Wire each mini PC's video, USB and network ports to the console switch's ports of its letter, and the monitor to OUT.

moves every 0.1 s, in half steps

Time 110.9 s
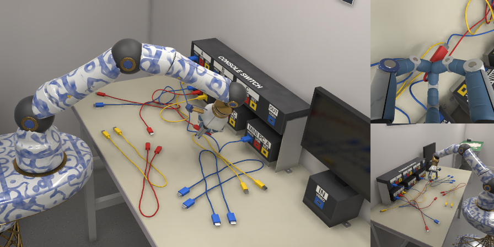C532 R529710562475583550560473575000t500491633i505503631m493506634e470630526

R528498468500576500500e463454486
R528500468502576499500e462456487
R530500466502576499500
R529498469502576499500
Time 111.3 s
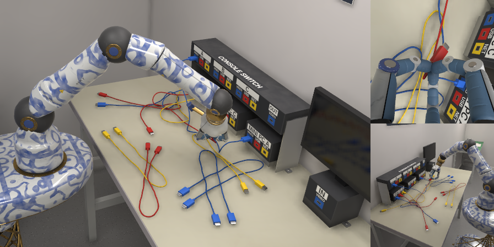C532 R537710556506583556591473531000t500491633i505503631m493506634e463621524

R528498470502576499500
R528498470502576499500
R529500472502576499500
R533500474500576497500
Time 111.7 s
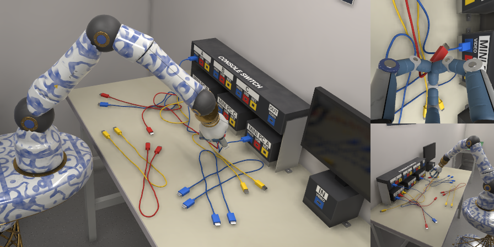C532 R544710549535582545593473477000t500491633i505503631m493506634e455614525

R535502477500574497500
R541510488500560497500
R548516503500544497500
R552524515499526498500
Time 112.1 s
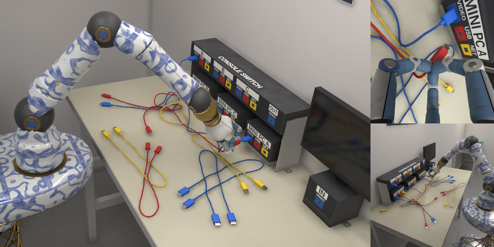C532 R553713547551581528577472442000t500491633i505503631m493506634e455614531

R550526521499512498500
R544524524
R535518521
R520510512t500510493i490495493m512491489
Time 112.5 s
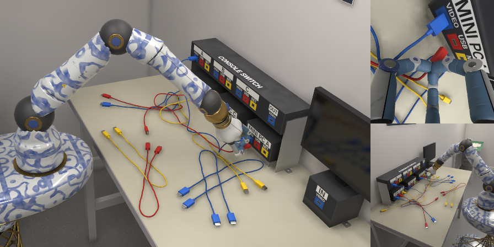C532 R562718551552581526575471440000t500491633i505503631m493506634e462620536

Rt500508494i492496494m510492491
hold
hold
hold
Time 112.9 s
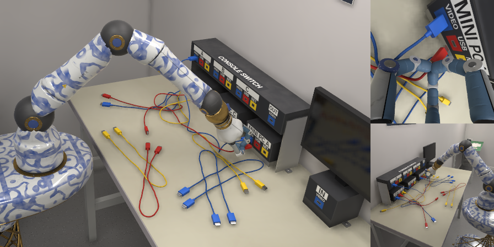C532 R562718551552581526575471440000t500491633i505503631m493506634e462621536

R504498502
R507496502
R510496503
R511496501
